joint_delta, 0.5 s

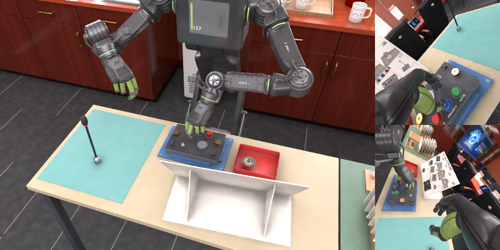R joints 53 32 -22 100 72 -100 -18, 499 -178 1083, 0 0 -100, 50 87 0, 31, tips 15 24 124, 24 70 125, 6 70 125, -10 40 66, -21 40 59. L joints 61 35 -90 119 26 -73 71, 416 46 876, -1 0 -100, -94 34 1, 30, tips 15 -25 124, 24 -69 126, 7 -69 125, -10 -40 66, -21 -39 59. Torso joints 472. Base. Camera 1280 328 1789, -68 -25 -69, -32 95 -2

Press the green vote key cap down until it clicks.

R500500500502500499501500t500500500i500499500m500499500r500500500l499500499 L503432500472496464518501t500500500i500500500m500500500r500500500l500500500 B500500500
